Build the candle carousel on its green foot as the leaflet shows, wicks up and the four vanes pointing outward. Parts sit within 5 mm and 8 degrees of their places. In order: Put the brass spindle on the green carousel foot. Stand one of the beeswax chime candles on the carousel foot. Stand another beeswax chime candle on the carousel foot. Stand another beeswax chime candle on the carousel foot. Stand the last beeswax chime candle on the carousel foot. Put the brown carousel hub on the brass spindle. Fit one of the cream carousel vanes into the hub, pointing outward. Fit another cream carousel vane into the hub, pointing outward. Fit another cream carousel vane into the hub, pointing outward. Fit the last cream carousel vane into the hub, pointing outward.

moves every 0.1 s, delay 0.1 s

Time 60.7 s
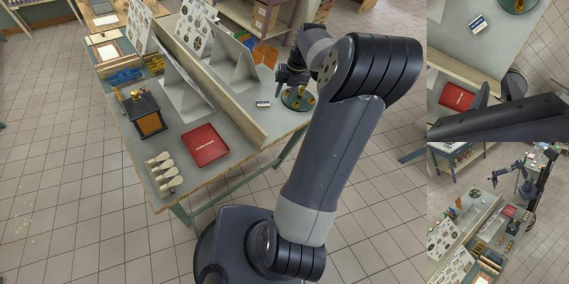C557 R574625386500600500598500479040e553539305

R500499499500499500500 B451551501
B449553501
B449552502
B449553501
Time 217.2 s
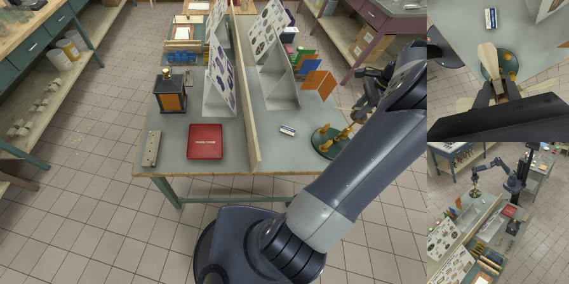C557 R641626365499600501525500597034e587547302

R500481499
R500476499
R500480499
R499491499
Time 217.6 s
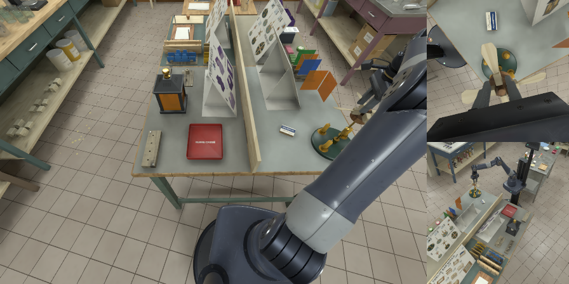C557 R641618365499600501525500597034e586546301

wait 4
R500500499
hold
hold
hold
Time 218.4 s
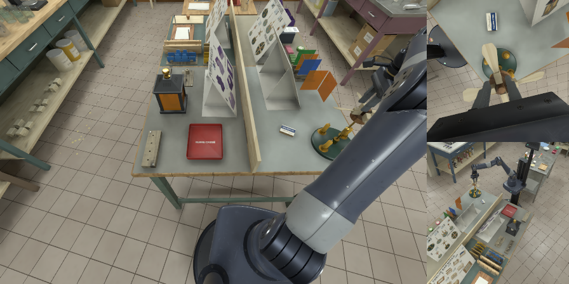C557 R641617365499600501525500597034e586546301

R500491489500500500516
R500483477
R499479461
R499480448
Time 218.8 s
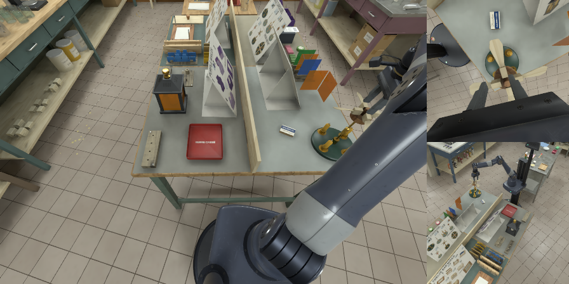C557 R641612356499600501525500597050e583540294

R499482441
R499485441499500499500
R500486441
R500487442
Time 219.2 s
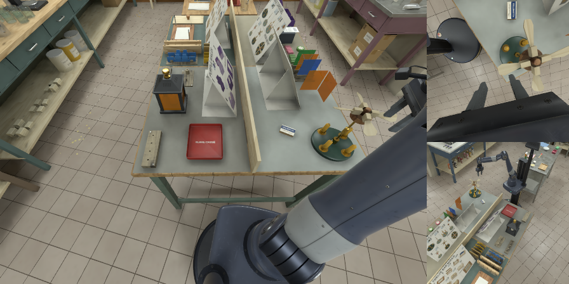C557 R641605330500600501525499597050e575530278

R499489448
R499490456
R500493469
R500495479
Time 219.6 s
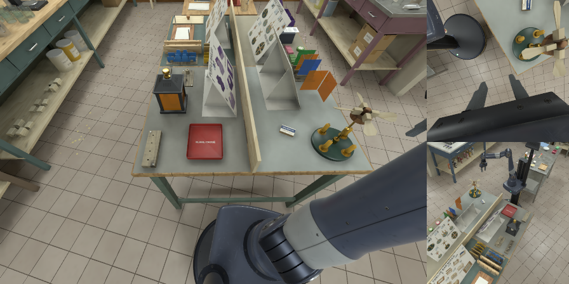C557 R641601311499600501525500597050e569525269

R500497490
R500499497
hold
hold
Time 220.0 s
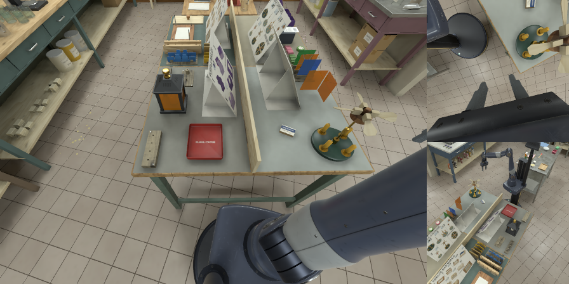C557 R641600308499600500525500597050e568525267

hold
hold
hold
hold
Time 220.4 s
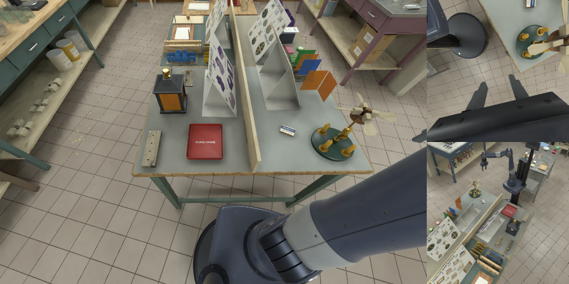C557 R641600309499600500525500597050e568525267

hold
hold
hold
hold
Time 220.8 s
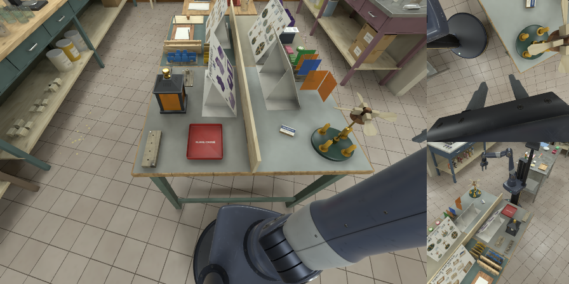C557 R641600309499600500525500597050e568525267

done
